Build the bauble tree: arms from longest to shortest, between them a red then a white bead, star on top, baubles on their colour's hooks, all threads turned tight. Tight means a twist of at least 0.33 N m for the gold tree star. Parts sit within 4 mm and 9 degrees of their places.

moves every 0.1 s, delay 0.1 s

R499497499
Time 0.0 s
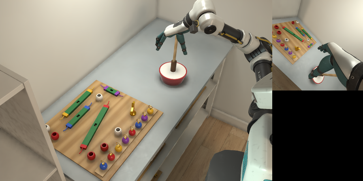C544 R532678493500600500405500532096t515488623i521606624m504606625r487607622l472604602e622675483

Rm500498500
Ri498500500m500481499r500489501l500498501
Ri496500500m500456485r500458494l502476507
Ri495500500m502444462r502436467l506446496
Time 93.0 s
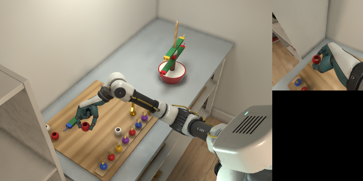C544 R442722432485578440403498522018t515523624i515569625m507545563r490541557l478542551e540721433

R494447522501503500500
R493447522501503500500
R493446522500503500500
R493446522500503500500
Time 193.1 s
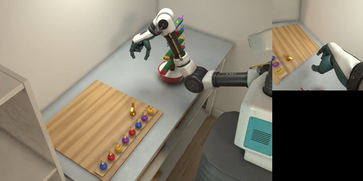C544 R499707517496598479402500517027t515518624i515575625m507544574r490540566l479539559e564716484

B486538500
B483546500
B482550500
B483548500
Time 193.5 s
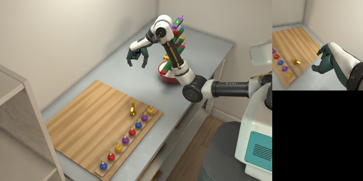C544 R495706497496598480402500517027t515518624i515575625m507544574r490540566l479539559e559716465

B485542500
B489532500
B493519500
hold
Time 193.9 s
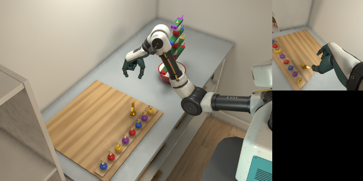C544 R491706482496598480402500517027t515518624i515575625m507544574r490540566l479539559e557716451

hold
R503499502
hold
hold
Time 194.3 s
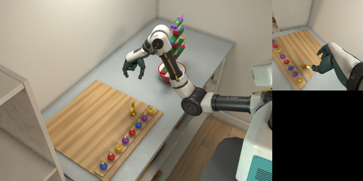C544 R492707484496598479402500517027t515518624i515575625m507544574r490540566l479539559e557716452

hold
hold
hold
hold
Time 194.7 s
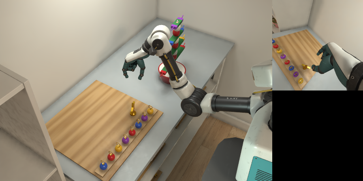C544 R492707483496598480402500517027t515518624i515575625m507544574r490540566l479539559e557716451

hold
hold
R500505498t500505500i500496500
R500514497
R500527497t500505500i500496500
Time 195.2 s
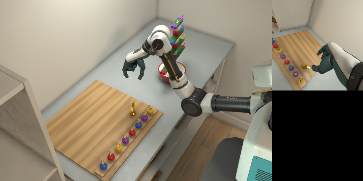C544 R492708483496598480402500517024t515520624i515574625m507544574r490540566l479539559e558718451

R499534496t500504500i500496500
R499542496t500504500i500496500
R499544495t500504500i500496500
R499547495i500498500
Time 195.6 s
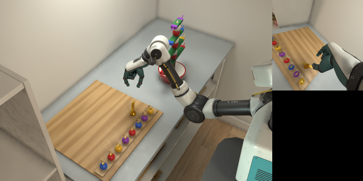C544 R491723482496598480402500517016t516525625i515569625m507544574r490540566l479539559e562727446

R499546495t500507499i501494499m500500498r500501498l500500498
R500545496t500502500i500499500m499500500r500501500l500499500
R500542497t500506499i501495499m500500499r500500499l500500499
R500535498t499497500i499502500m500500501r500500501l500500501
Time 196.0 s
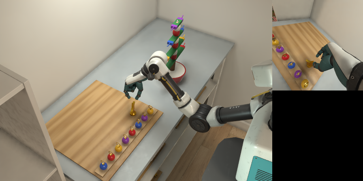C544 R491742481496598480402500517010t516530624i516565625m506544573r490541565l479539559e568735441

R500527499m500500501
R500519499i499502501r500500501
R500514499
hold
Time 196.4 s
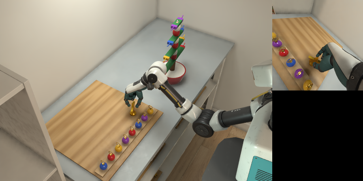C544 R491753481496598480402500517013t515527624i515567625m506544574r490540566l478539559e571738440

R501501498
hold
hold
hold
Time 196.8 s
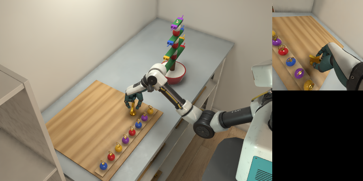C544 R491754481496598480402500517013t515527624i515566626m506544574r490540566l478539559e571739439

Rt500505500i500495500
R500498499
Ri500494500
R500498499t500504500i501494500
Rt500503500i501494500
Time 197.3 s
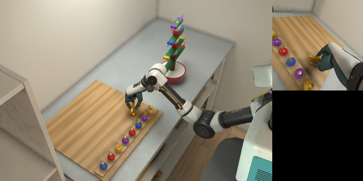C544 R491754481496598480402500517006t515532624i515561626m506544574r490540566l478539559e571739440

Rt500503500i501494500
Rt500504500i501494500
Rt500501500i500498499
Rt501505498i501494497m500500499r500500499l501500499
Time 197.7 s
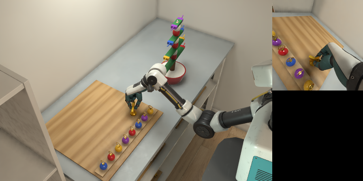C544 R491754481496598480402500517001t515534625i516556627m506544574r490540566l478539559e571739440

Rt501509497i501491496m500500497r500500497l501500497
Rt501512496i502489496
Rm500500497r500500497
R500494499m500500497r500500497l501500498
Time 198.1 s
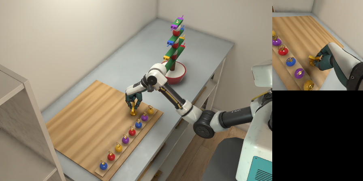C544 R491754481496598480402500517000t515535624i516555625m506544571r490540563l479539557e571739440

R500487499m500500497l501501498
R500475499m500500497r500500497l500501498
R501465499500501500500m500500497r500500497l500500498
R504456504499505499500
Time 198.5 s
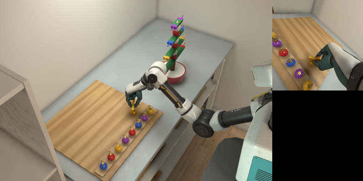C544 R491748481496598480402500517000t515535624i517555625m506544568r490540560l479540554e569736441

R510452510498511498500t502510497m500500497r500501497l500501498
R516453520498515499500
R521458528499515500500
R524465534500514501500m500501498r500501499l500501499
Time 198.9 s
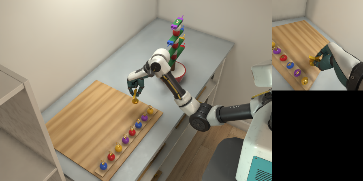C544 R495731486494597478405501532000t515535624i517555625m506544565r490541557l478541552e567731448

R523472535501512502500
R519480529501509502500
R513486520501506502500r499501499l500500499
R508492511501504501500
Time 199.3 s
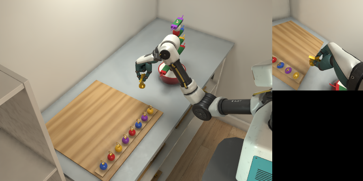C544 R503721500489597480411499546000t515535624i517555625m506545563r490542557l478542551e573728458

hold
hold
hold
R501496498
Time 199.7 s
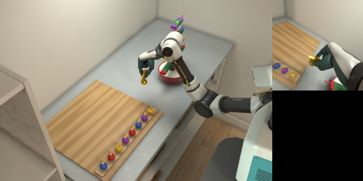C544 R504720502487597481413498548000t515535624i517555625m506545563r490542556l478542551e574728459

R501490498e501492501
R501482499e502483500
R500474499501500501500e502475498
R500471498e502472498
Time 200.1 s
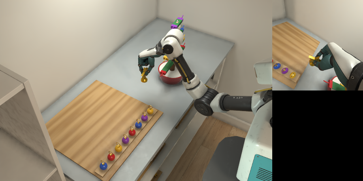C544 R504714502487597482413497548000t515535624i517555625m506545563r490542556l478542551e574722459

R500471498e501471498
R500474499e502472499
R500477499e503474498
R500479498e503475498
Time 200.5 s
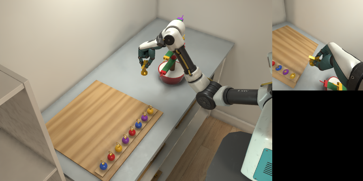C544 R505704502487597482413497548000t515535624i517555625m506545563r490542556l478542551e574711458

R500477498e503475498
R500477498e503475499
R500478498e503475499
R500478498e503475499
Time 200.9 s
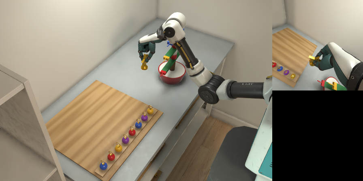C544 R504695502487597482413497548000t515535624i517555625m506545563r490542556l478542551e574701457

R500476499500500500500e502474499
R500477499e502474500
R500479499e502475499
R500482498e504477498
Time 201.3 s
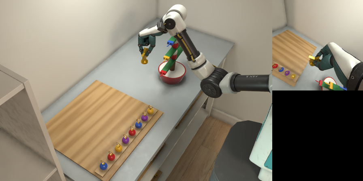C544 R504686502487597482413497548000t515535624i517555625m506545563r490542556l478542551e575691456

R501487498e504483499
hold
hold
R500499499
